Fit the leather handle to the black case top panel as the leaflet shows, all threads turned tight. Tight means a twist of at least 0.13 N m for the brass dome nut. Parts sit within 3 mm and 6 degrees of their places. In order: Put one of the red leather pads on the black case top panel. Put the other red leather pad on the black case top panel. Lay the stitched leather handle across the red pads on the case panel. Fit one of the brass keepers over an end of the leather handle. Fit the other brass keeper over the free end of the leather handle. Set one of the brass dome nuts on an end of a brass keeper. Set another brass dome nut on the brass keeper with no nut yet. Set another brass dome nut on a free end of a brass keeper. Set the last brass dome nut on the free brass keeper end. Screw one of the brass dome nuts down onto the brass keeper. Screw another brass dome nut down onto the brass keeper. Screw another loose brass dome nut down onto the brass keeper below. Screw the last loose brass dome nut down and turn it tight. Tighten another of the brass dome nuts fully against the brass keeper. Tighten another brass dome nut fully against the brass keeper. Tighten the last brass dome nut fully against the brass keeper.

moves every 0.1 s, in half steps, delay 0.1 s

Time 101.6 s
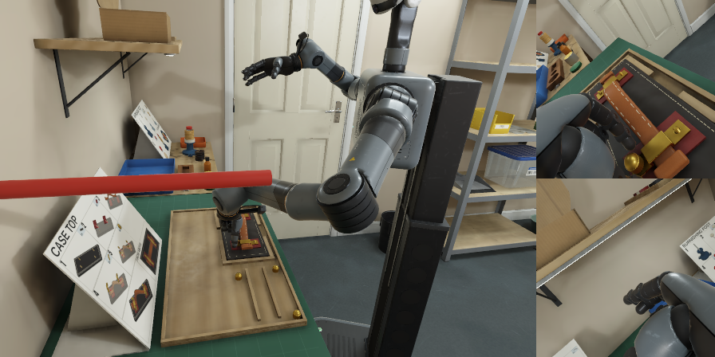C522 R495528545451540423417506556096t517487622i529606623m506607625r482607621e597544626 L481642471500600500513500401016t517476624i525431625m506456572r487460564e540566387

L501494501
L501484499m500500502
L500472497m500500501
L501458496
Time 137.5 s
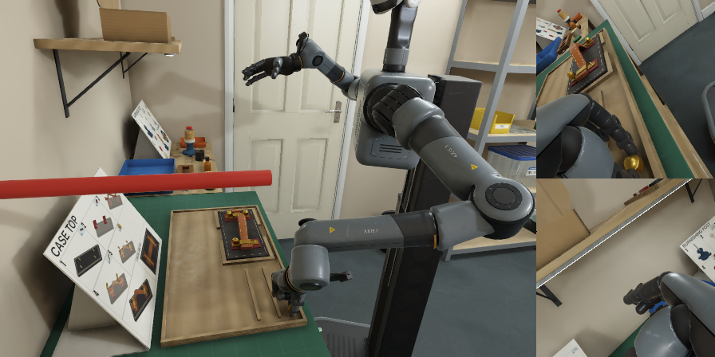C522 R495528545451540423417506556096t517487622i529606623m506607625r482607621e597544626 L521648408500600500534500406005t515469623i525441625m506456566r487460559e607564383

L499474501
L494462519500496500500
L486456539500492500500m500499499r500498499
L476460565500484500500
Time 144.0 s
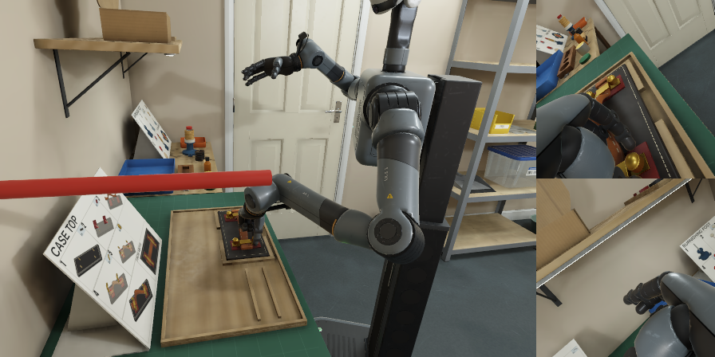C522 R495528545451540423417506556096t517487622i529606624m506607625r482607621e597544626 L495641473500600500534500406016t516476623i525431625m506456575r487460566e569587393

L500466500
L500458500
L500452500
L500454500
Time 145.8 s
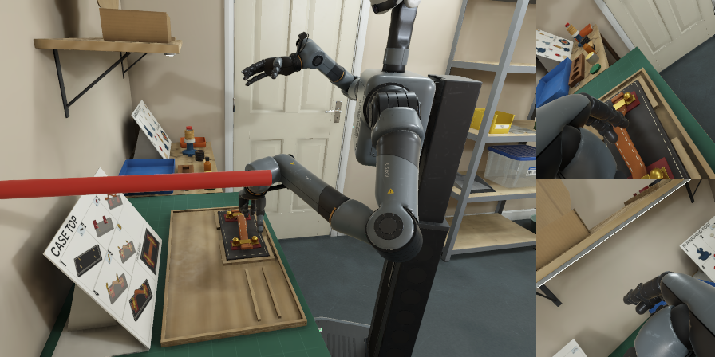C522 R495528545451540423417506556096t517487622i529606624m506607625r482607621e597544626 L495626473500600500534500406096t517512622i529395624m506401626r487460567e566584390

Lm500492499
hold
L500500500500498500500t500496501i500504501m500506500
L500504500500492500500t500491502i499509501m500512500
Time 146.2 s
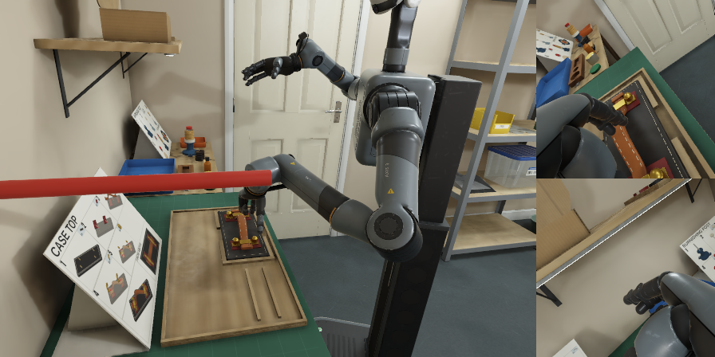C522 R495528545451540423417506556096t517487622i529606623m506607625r482607621e597544626 L495626473500600500534500406096t517512622i529395624m506395625r487460567e566584390

L500506500500484500500t500486501i499513501m500512500
L500506500500476500500t500485501i499512500m500512500
L501504501500472500500t500489500i499512500m500512500
L501504501499468501500t500488500i499512500m500512500
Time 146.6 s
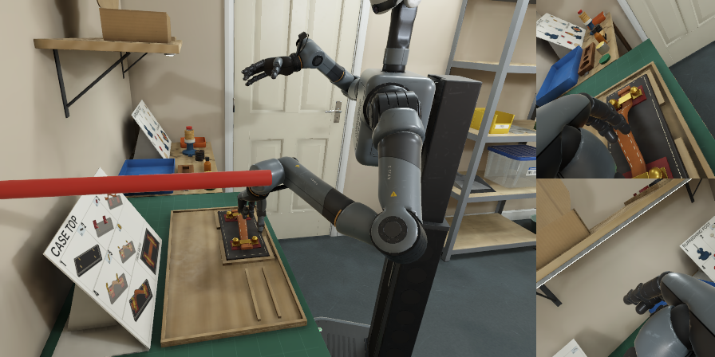C522 R495528545451540423417506556096t517487622i529606623m506607625r482607621e597544626 L495628473501600500549500413068t517495624i527411625m506411625r487460567e571587392

L499504501500466503500t500487500i499512500m500512500
L501506501500464500500t500488500i499512500m500512500
L501506501500464500500t500490500i499512500m500512500
L500506500499464501500t500491500i499512500m500512500
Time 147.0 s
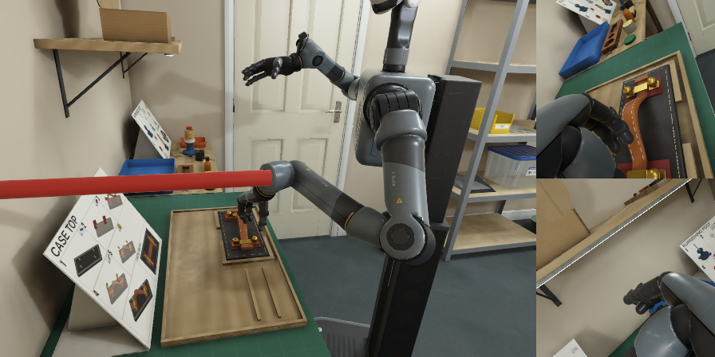C522 R495528545451540423417506556096t517487622i529606624m506607625r482607621e597544626 L495629474500600500571500430038t517481624i526427625m506427625r487460567e578592397

L501506501499464501500t500491500i499511500m500512500
L501506501500464500500t500490500i499506500m500505500
L501508501500466500500t500500499i500502500e531526543
L500506500499466501500t500496499i500504499m500503499r500500499
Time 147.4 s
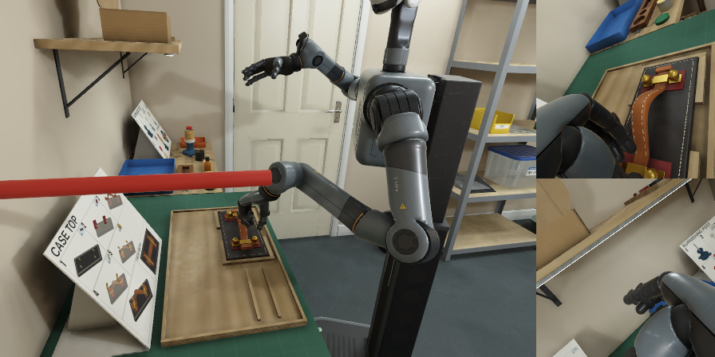C522 R495528545451540423417506556096t517487622i529606623m506607625r482607621e597544626 L496630474500600500588500452019t517472624i525436625m506436625r487460567e585597406

L500506500499464501500t500497500i500502500m500502500r500500501
L501506501500464500500t500497500i500502500m500501500r500499500
L501506501500464500500t501494499i500503499m500502499r500500498
L501506501499464501500t500501500i500499500m500501500r500501500
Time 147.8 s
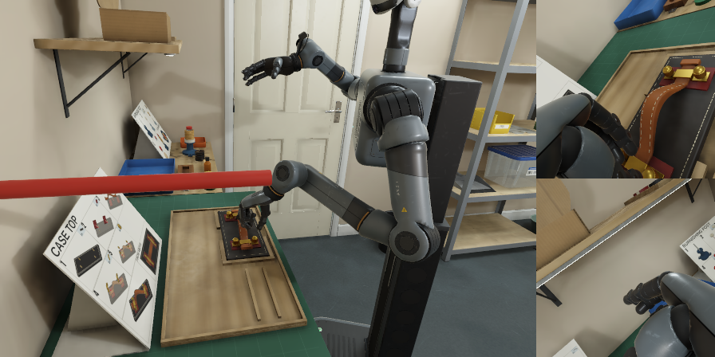C522 R495528545450540423417506556096t517487622i529606623m506607625r482607621e597544626 L496632474500600500597500478014t517469623i525439624m506438624r487459566e590601415

L501506501499464501500t500500501i500499500r500500501
L501506501499466499500m500499501
L500504500500466500500t500499500
L500504500500464500500
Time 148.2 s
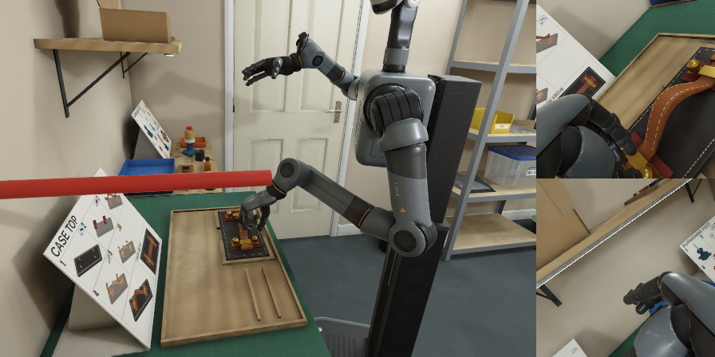C522 R495528545450540423417506556096t517487622i529606623m506607625r482607621e597544626 L496633474500600500600500505014t517469624i525439624m506438625r487460567e593604425

L501506501500464500500e500508535
L501506501500464500500e488506519
L503506500499464499500e479506508
L503506500499466499500e476506505
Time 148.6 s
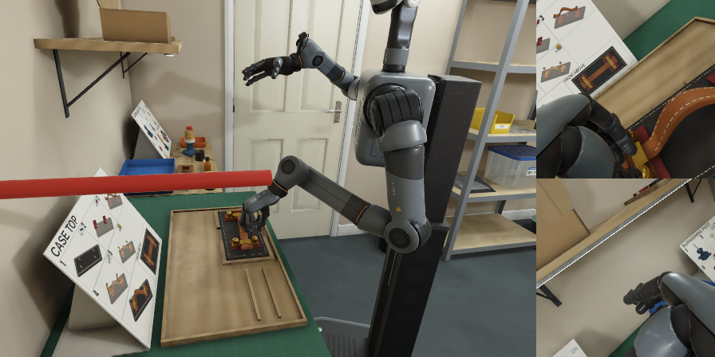C522 R495528545450540423417506556096t517487622i529606623m506607625r482607621e597544626 L497634474500600500595500532013t517468623i525439624m506438625r487459567e591606430

L500508500499470501500e476506502
L501514501500476500500e483504501
L503518500500484500500e489502500
L501518499e497500497
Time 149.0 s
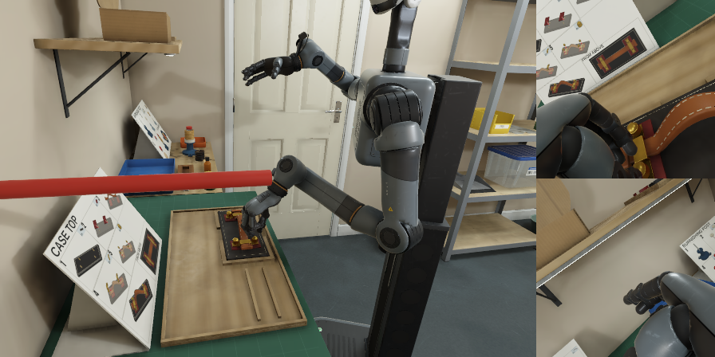C522 R495528545450540423417506556096t517487622i529606623m506607625r482607621e597544626 L497637474500600500587500549013t517468623i525439624m506438625r487459567e588607430

L500514500
L500508500
hold
hold
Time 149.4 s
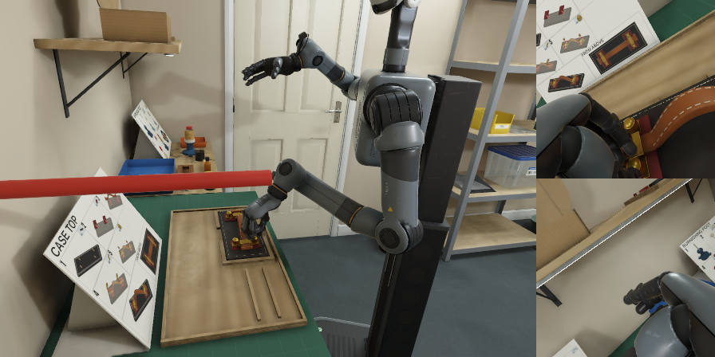C522 R495528545450540423417506556096t517487622i529606623m506607625r482607621e597544626 L497639474500600500587500550013t517468623i525439624m506438625r487459567e588606430

L501508499500506500500t500496500i500504500m500505500
L501516499500514500500
L501512499500530500500t500496500i500505500m500506500
L504506498500552497500t500498499i500501499m500501499
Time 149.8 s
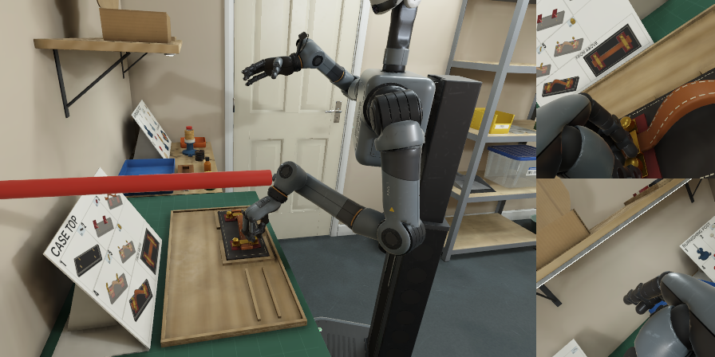C522 R495528545450540423417506556096t517487622i529606623m506607625r482607621e597544626 L497640474499600500592501539008t517466624i525441625m506442625r487459567e588605425

L503508497500578497500t500493498i500502499m500503498r500500498e492464403
L503510497501598499500t500494498i500503499r500500497e475446376
L504508496501606499500r500500497e454430370
L504508496500608497500r500500497
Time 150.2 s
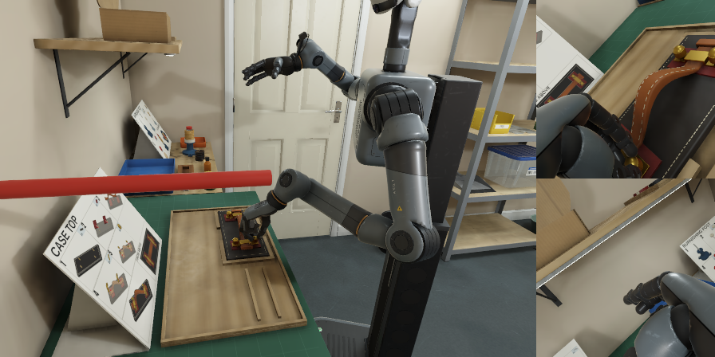C522 R495528545451540423417506556096t517487622i529606623m506607625r482607621e597544626 L497640474499600500596501472008t517465623i525440625m506441625r487459564e582595401

L504510496500610497500
L504510496501608496500
L504510493501600496500
L503510491500590497500
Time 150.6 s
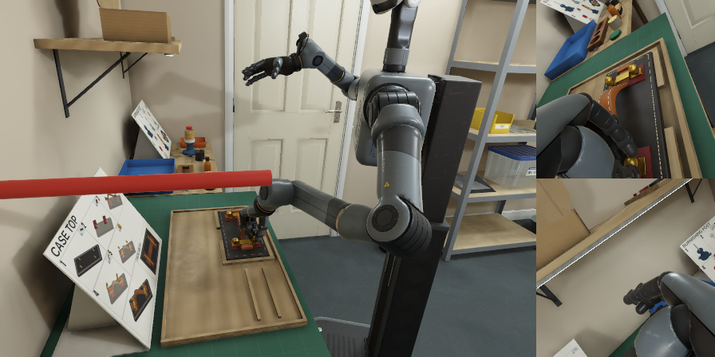C522 R495528545450540423417506556096t517487622i529606623m506607625r482607621e597544626 L497640474499600500546500411008t517465623i525441625m506441625r487459562e559571382

L501510490500590497500e402430499
L500510489498592496500e417464519
L500508492498598496500e428496534
L500508492500604497500
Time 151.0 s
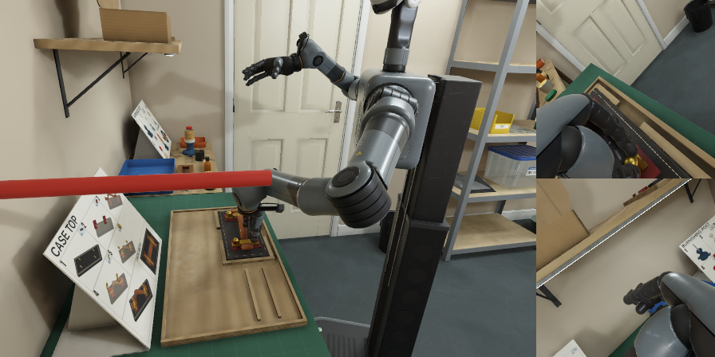C522 R495528546450540423418506556096t517487622i529606623m506607625r482607621e597544626 L496640474499600499478499403008t517464623i525440625m506440625r487459562e540562385

L501508493500608497500
L500508494500610497500t501497499i500505498
L500508494497610497500
L498506493497608497500
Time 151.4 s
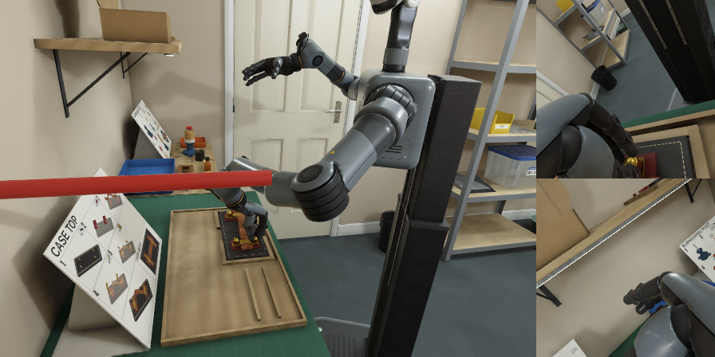C522 R495528546450540423417506556096t517487622i529606623m506607625r482607621e597544626 L496640474499600501414500450008t516465623i525441624m506440625r487459562e525566399

L498506493499608499500
L498506493499608499500e451498564
L497506494497610500500
L498504496497610500500t502494499i500501500e450462554
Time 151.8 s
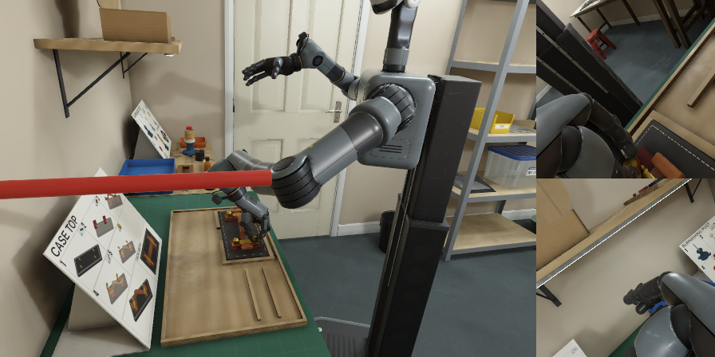C522 R495528546450540423417506556096t517487622i529606623m506607625r482607621e597544626 L496641474500600501404500529008t516466623i524442624m506441625r487459562e515567412

L497504494497596500500e452448546
L497504494497574500500e465454535
L498504493499546499500e477468522
L498504493499520499500
